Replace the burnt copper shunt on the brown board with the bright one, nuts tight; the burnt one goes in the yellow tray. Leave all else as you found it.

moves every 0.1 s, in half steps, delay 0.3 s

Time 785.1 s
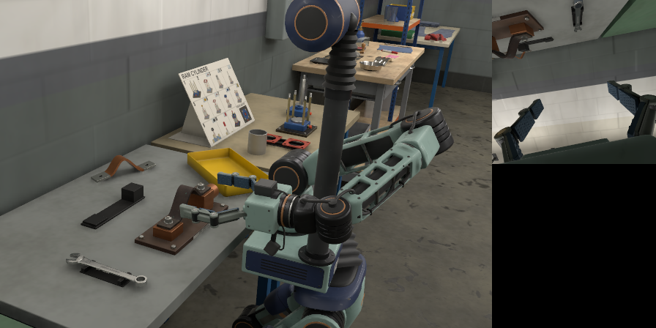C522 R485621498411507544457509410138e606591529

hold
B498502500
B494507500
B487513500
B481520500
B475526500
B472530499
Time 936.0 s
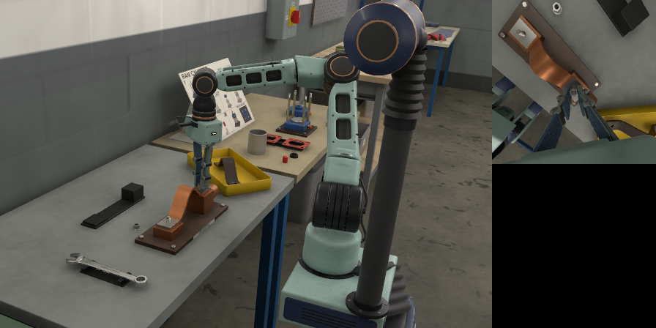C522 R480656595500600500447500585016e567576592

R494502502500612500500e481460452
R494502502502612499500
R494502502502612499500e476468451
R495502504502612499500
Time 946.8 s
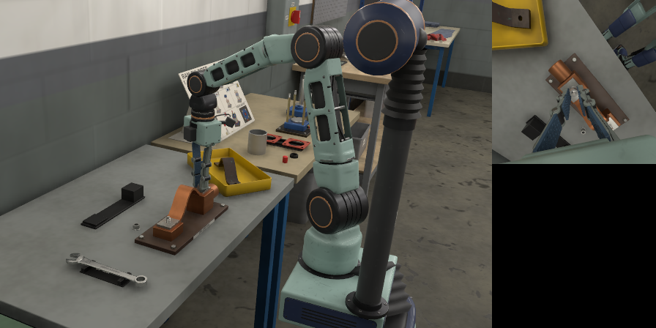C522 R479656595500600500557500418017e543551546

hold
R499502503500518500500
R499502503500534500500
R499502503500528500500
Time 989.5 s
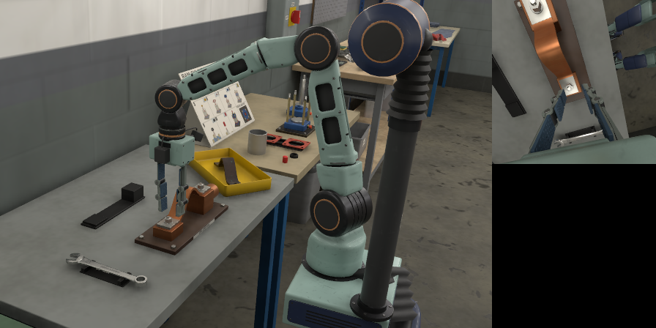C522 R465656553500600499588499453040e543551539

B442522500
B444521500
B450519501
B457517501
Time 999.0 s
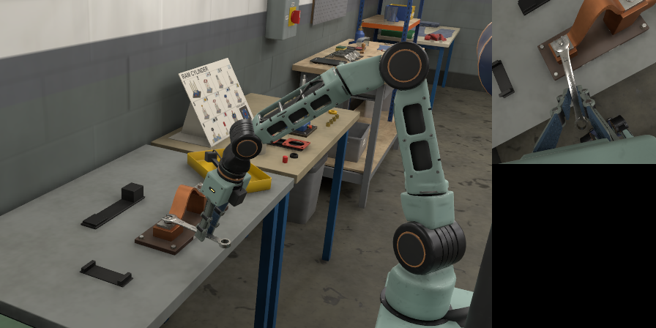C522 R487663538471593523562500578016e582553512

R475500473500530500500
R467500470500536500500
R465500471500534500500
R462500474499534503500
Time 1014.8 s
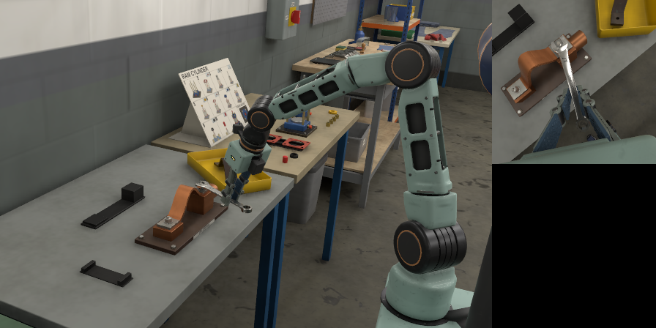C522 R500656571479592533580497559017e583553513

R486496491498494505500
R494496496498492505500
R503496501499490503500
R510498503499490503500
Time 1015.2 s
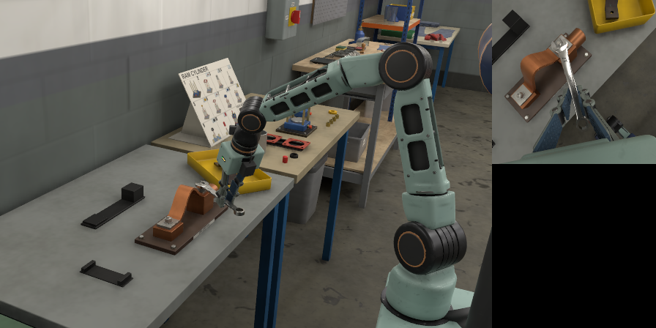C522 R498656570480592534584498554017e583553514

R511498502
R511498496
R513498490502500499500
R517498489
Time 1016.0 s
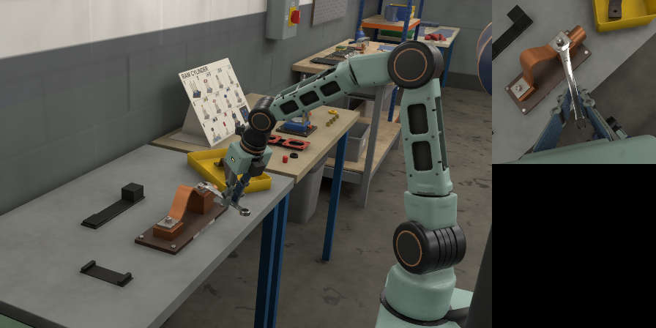C522 R502656569476592531580500560016e587551510

R531500535499466498500e526498516
R529500536500466500500e526500522
R525498537501466502500
R523498538501464502500
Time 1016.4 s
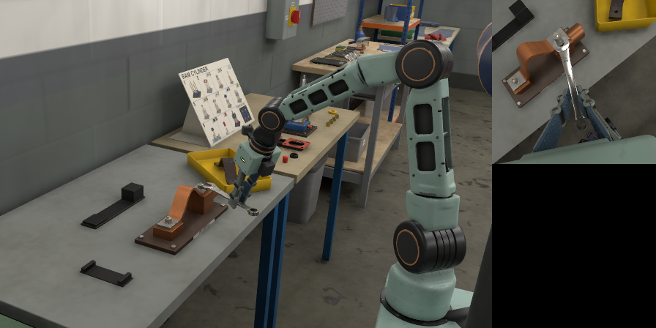C522 R507656570473592528573500568016e591550508

R522498541500464500500
R519498542500466500500
R515500544500466500500
R511500545500466500500
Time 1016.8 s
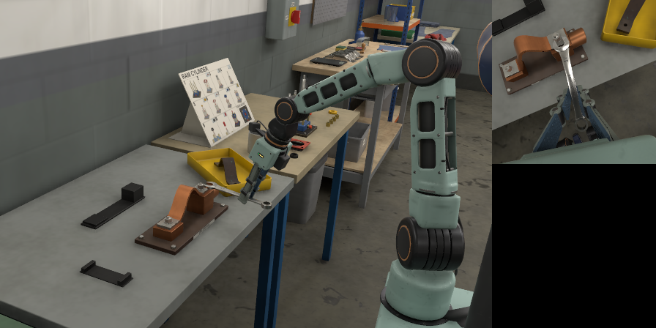C522 R513656578467592520553500585016e596551514

R509500544502466499500
R507500545503464501500
R503500546501464502500
R501500547501466502500
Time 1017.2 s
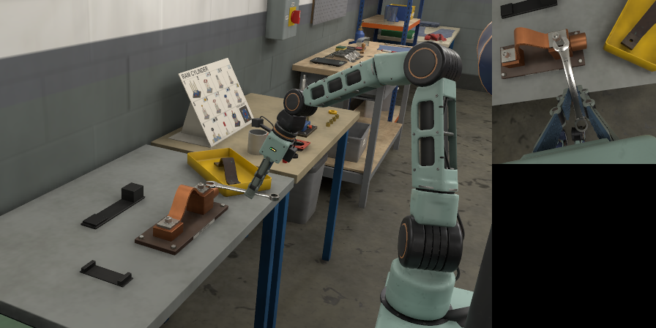C522 R517656588463592510526500597016e602556529

R497500546501466502500
R494498541501468502500
R495500526500482500500
R497500508502494499500
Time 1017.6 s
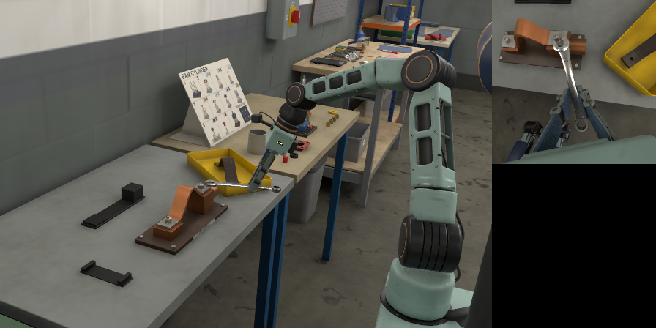C522 R518656598461592499499500600016e604565543

R492498497
R486498492
R482500492
R481500490
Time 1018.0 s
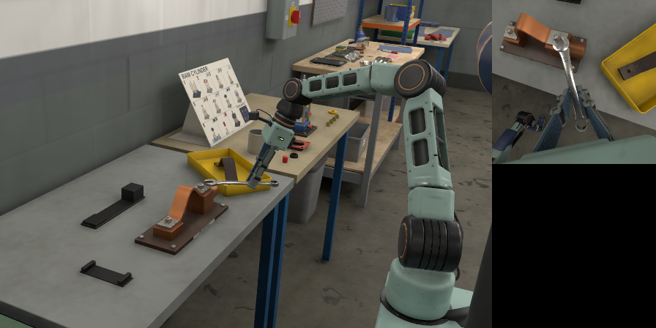C522 R517656603462592495487500599016e603568547

R482500492
R484500493
R491498493498502501500
R497498493498504501500
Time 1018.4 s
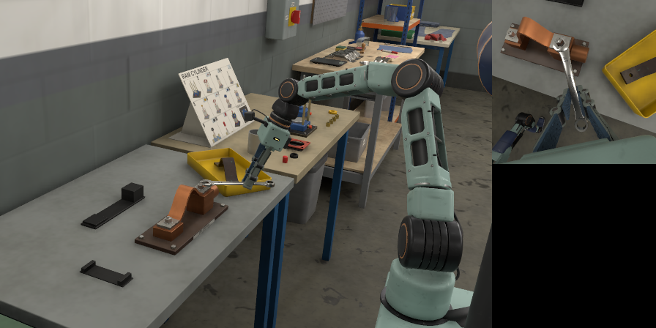C522 R513656601462592495487500599016e602568547

R500498496501504502500
hold
R502500499500500500500
R500500500
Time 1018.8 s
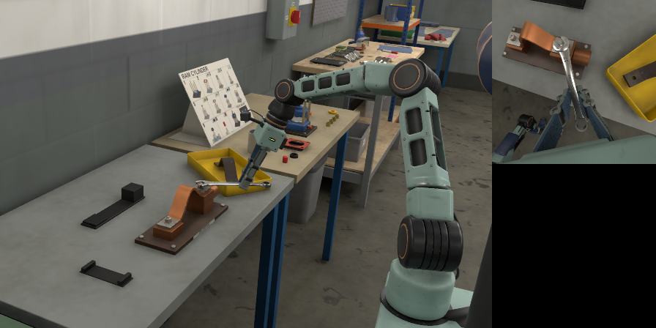C522 R511656600462592495489500599016e600568546

R500500496500502500500
R499498470500516500500
R500498444500530500500
R498498428496536500500e496456435
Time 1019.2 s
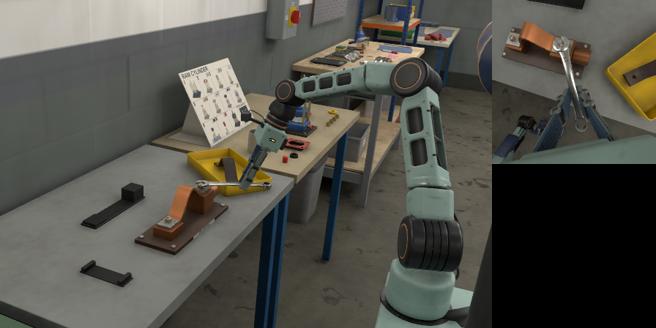C522 R511656599462592496489500599016e601568546

R492498426493536498500e489464440
R487498428493534498500
R483500429494534500500
R477500430492534501500
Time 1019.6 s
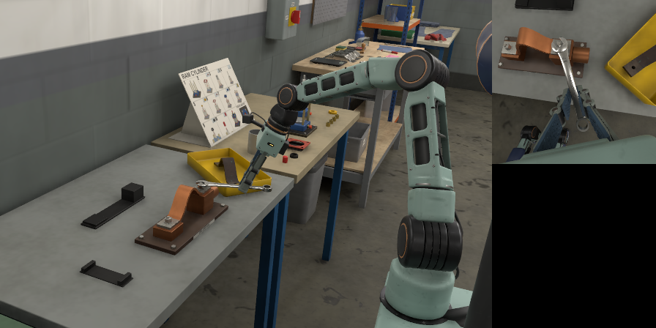C522 R511656593461592508513497599017e599558532

R470500430492534501500
R464500430492534501500
R458500432494534500500
R453500435494534502500
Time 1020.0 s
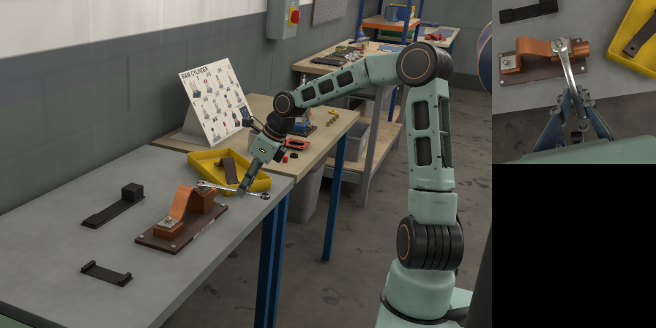C522 R510656586464592517537497593017e596554523

R447500437493534503500
R442500441493534505500
R437500443493534505500
R430500448496534506500
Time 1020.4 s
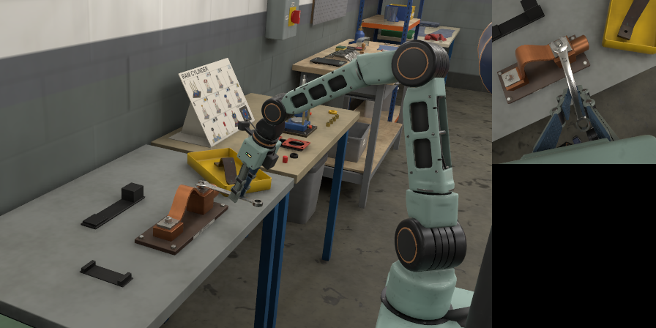C522 R506656578471592526561497579017e590552514

R428500453496532506500
R438498462497520508500
hold
hold
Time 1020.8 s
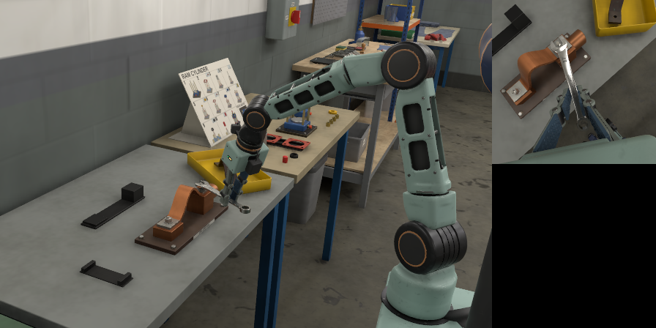C522 R500656571480592533580496559017e583553513

hold
R464496480497496510500
R473496485497492510500
R483494489497492510500
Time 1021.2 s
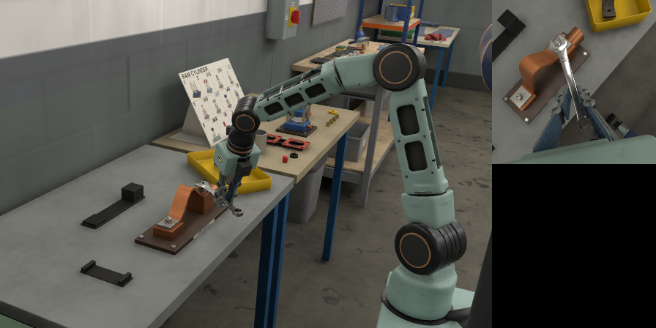C522 R497657570484593534586496551017e579554513

R493494494498490507500
R501496497500490504500
R509496501500490504500
R510498498
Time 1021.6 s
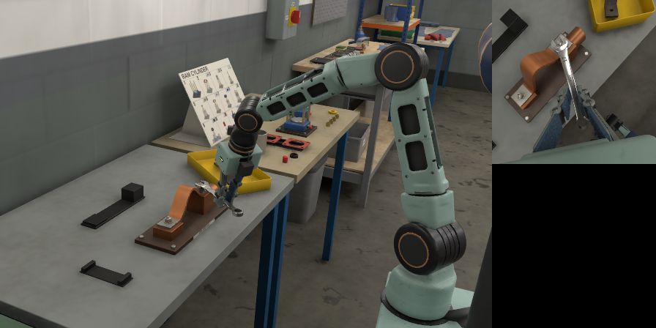C522 R498656570481593532584499554016e582553512

R510498494
R512500491
R517500489
R518498486
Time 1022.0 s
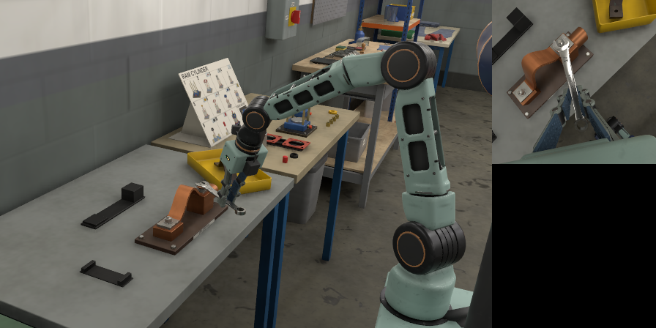C522 R499656570477592531581501558016e584552511

R518496486
R510480492
R501462491499500498500
R491444471499494498500
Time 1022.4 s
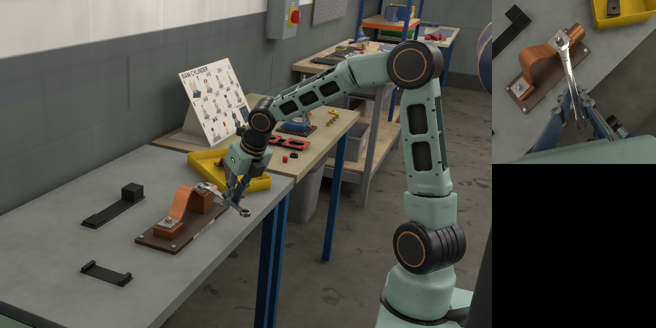C522 R503656567477592531581501558016e587550507

R483440445499490498500
R474458418499490498500
R468488403499488498500
R467520399500488500500
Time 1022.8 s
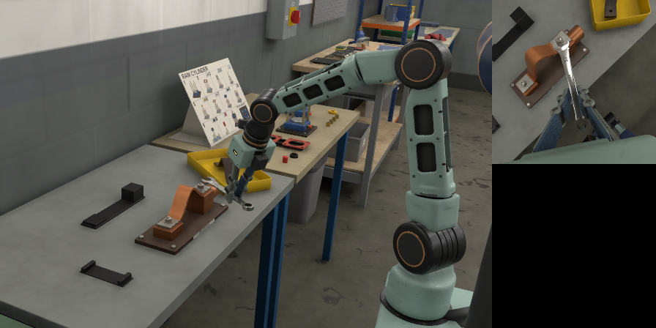C522 R503649564477593530580500560016e589549503

R472542408500488500500
R478566427497488499500
R485576450497488499500e473508530
R491568471498492501500
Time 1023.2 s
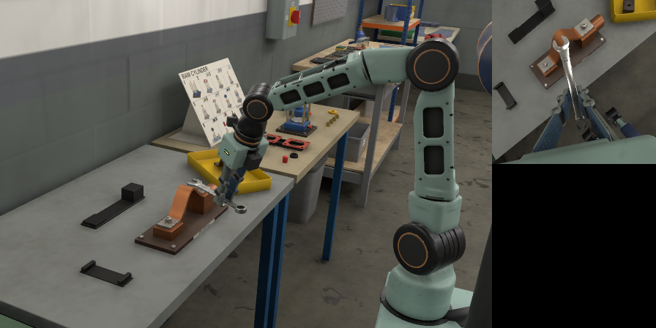C522 R496646542475593528574499567016e590548497

R497546488498496501500
R500524494
R500508500
hold
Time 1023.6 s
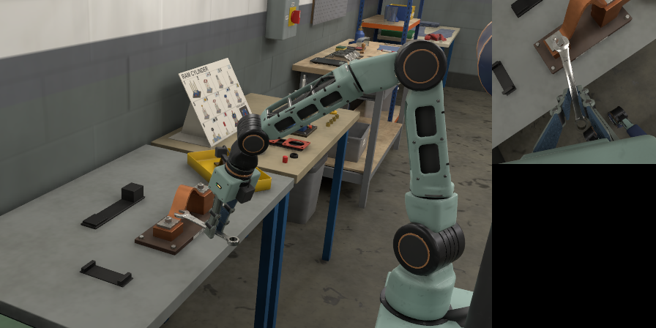C522 R493661532474593526569500572016e584550503

hold
hold
R500498500501498502500
R496500501
R491502506503498503500
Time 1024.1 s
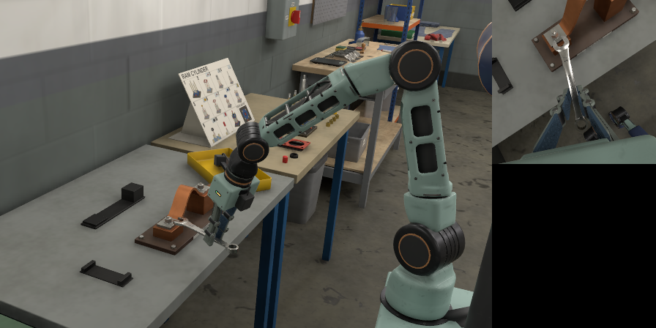C522 R493663532474593525569500572016e584550503

R484504508
R482502509
R482500509
R482500509
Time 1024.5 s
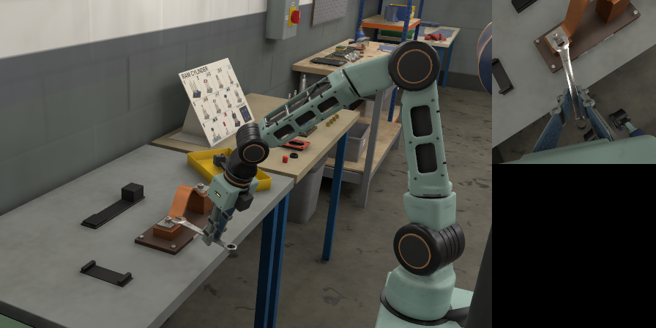C522 R491663533473593526568500573016e583550504

R482500509501500502500
R484500508
R487498505
R491498499500504500500
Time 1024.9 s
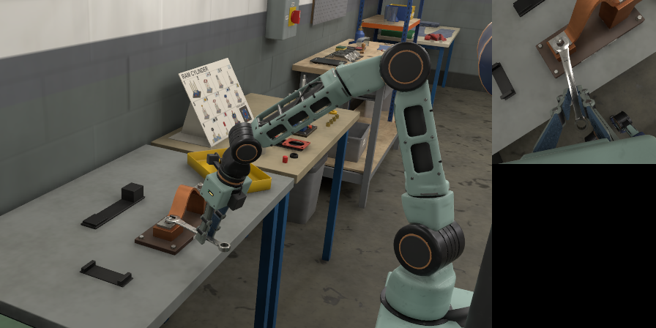C522 R487664535473593526568500573016e580552506

hold
R496500500501502502500
hold
hold
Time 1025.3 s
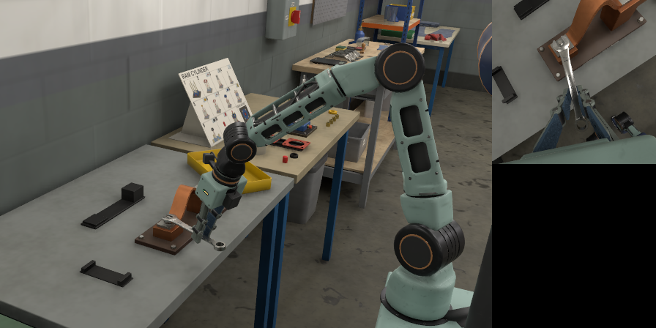C522 R485664535473593527570500572016e578553508

hold
R471498481500514500500
R446498461500528500500
R433498455500534504500
R427494456499534509500
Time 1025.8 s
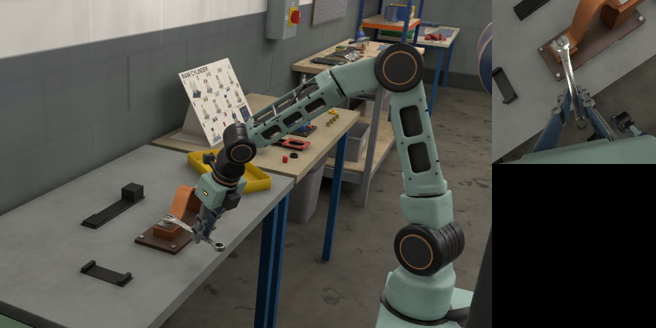C522 R485664535473592527570500572016e578553508

R425494463497532510500
R423494468498530512500
R421494473499530513500
R420494478497528514500
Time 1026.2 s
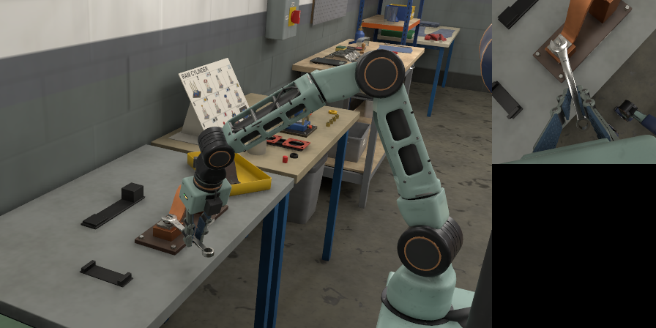C522 R479664530486593535587495549016e563559507

R433494483497514514500
R446494489
hold
R453494490499496513500
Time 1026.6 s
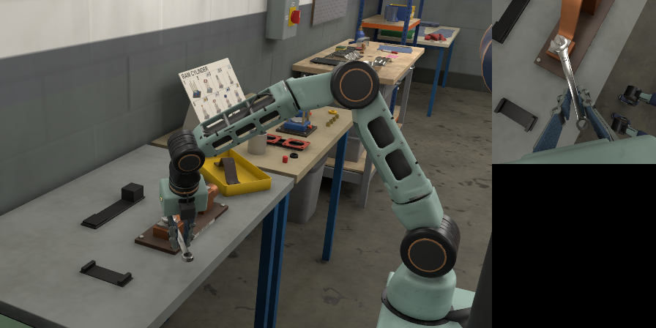C522 R471664527496593537596494526016e553564506

hold
hold
R463494493499492513500e507496508
R472494494e516492507
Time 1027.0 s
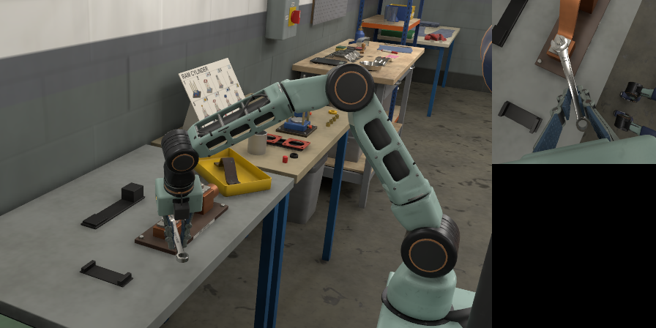C522 R471664527495593537597495525016e553564506

R481494497498490511500e520488501
R490494497499490509500
R499494498501490508500
R506496500
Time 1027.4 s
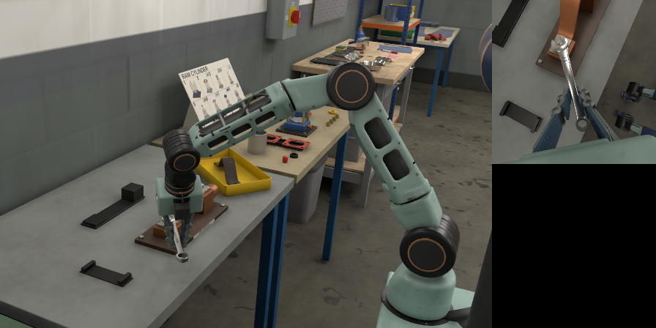C522 R471664527494593537597496525016e554564507

R507496497501494502500
R508498493
R508498486
R511500483
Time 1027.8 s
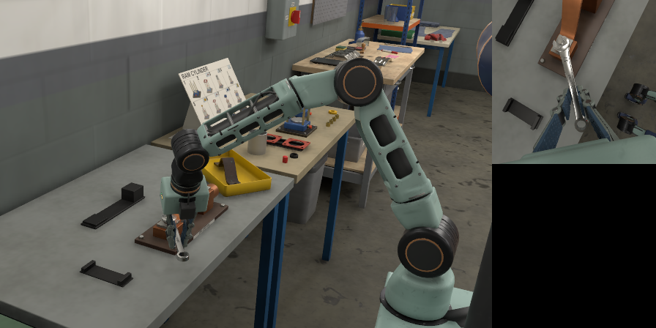C522 R472664527488592536596501530016e559561507

R514500480
R512496482
R506480489500498500500
R498464494499494498500
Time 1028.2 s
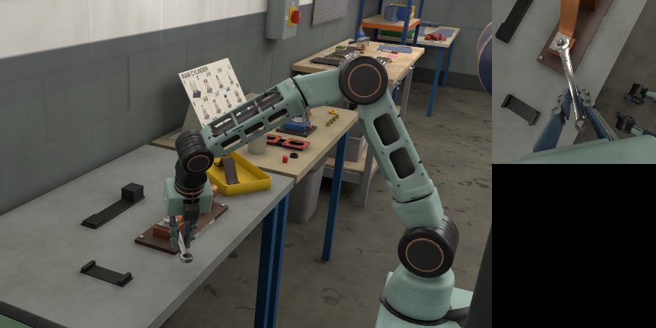C522 R474664524488592536595500531016e561559505

R477458490497482497500
R457462483497470497500
R444480479497466497500
R436496474497464499500
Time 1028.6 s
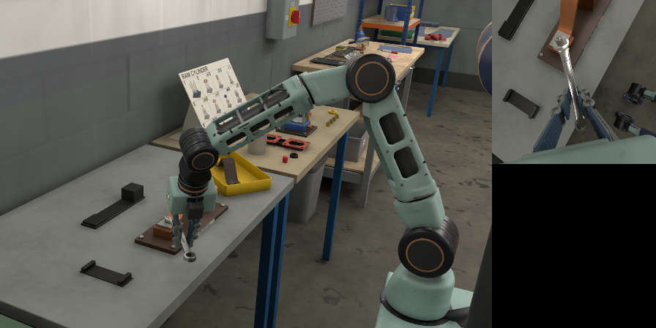C522 R475659521487593535594500535016e563558504

R431508473498462501500
R431512473498462501500
R434518474498462501500
R437526475499462503500e461534522
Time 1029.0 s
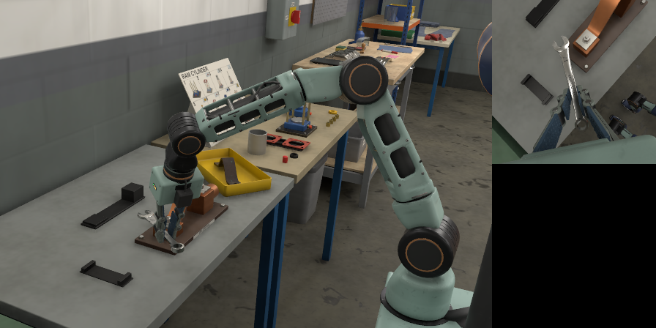C522 R464655517482594529584499555016e559561506

R439532477500462504500e463534521
R444538479501464504500e464534518
R459542482501466504500
R471544488501472504500
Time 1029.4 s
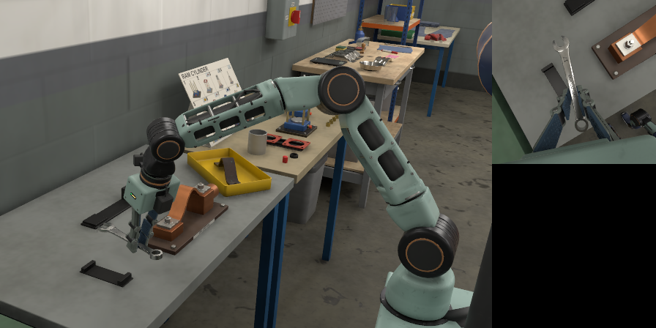C522 R449659512475594522565499576016e550568510

R487534494500484504500
R497526497501494502500
R500522500
R500518500
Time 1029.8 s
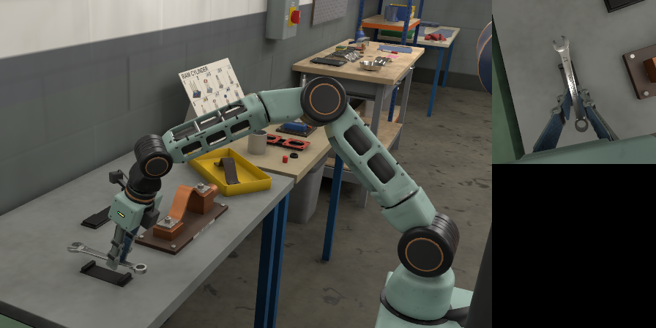C522 R439669508468593515543500590016e543575514

R500510500
hold
hold
hold
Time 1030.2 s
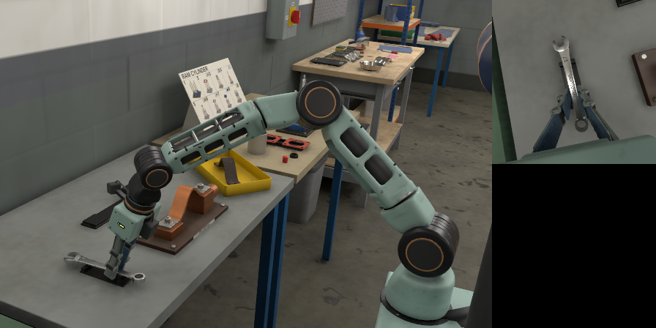C522 R439673508467593515541500591016e541576514

hold
R500500500500500500520
hold
hold
hold
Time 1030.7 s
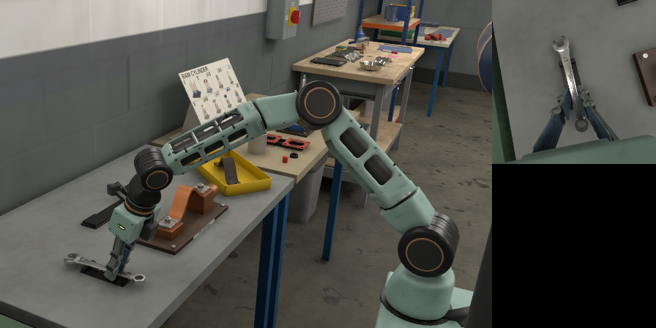C522 R439674508467593515541500591019e541576514

R503498501
R506486500
R509470496500500500533
R510448494
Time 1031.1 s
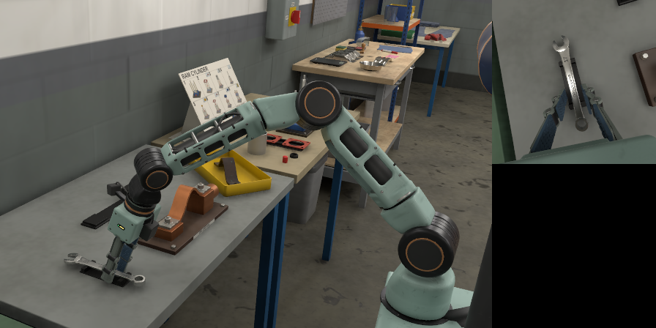C522 R439674508467593515541500591036e541576514

R510430494
R507416497
R502412499e521484498
R499412498
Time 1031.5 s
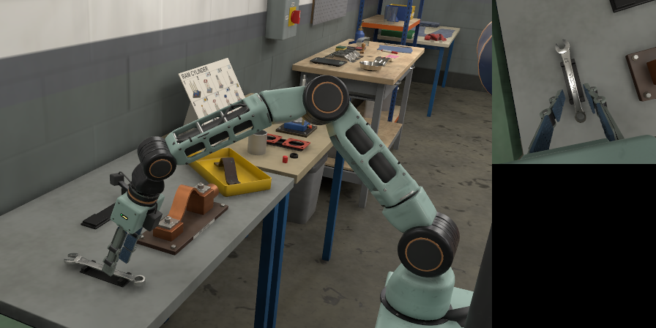C522 R441663507467593515541500591059e546571513

R500422500
R499440498
R498462501
R498480501
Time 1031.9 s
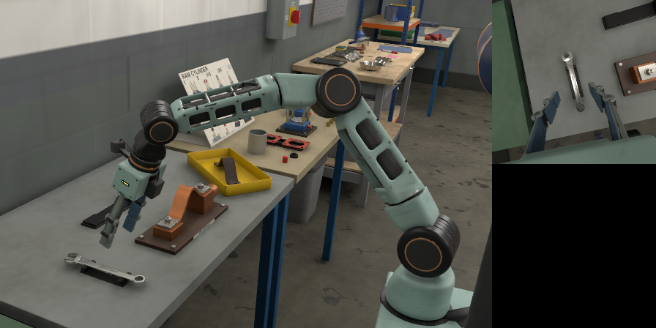C522 R442645507467593515541500591069e550568512

hold
hold
hold
hold
